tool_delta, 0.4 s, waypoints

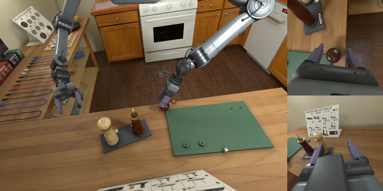R -382 499 451, 45 18 -87, -89 0 -46, 78. L 29 627 562, -54 81 -24, 2 29 96, 72. Base. Camera 686, -8 71 70, 99 11 0

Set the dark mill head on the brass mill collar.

R500500500500500500500 L478500515497500503500 B500500500
